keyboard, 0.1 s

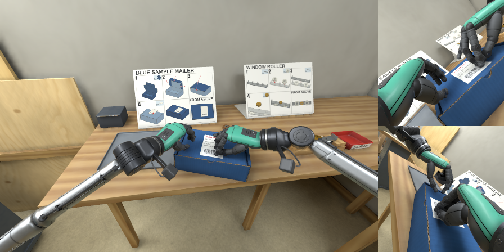R 97 337 360, -46 86 23, -77 -52 37, 0, tips 13 47 122, 22 51 126, 4 52 126, -12 46 122, -28 90 109. L -6 327 404, 40 75 52, -46 66 -60, 14, tips 15 -32 124, 24 -61 125, 6 -62 125, -10 -40 66, -21 -39 60. Base. Head 5 24. Camera 422, -1 54 84, 100 1 0

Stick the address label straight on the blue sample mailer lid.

R> d1 r5 thumb -1 -7 1 index 0 7 2 middle 0 6 1 ring -1 7 1 little 0 -1 0 L> r5 z35 thumb 1 7 -1 index 0 -6 0 middle 0 -5 0
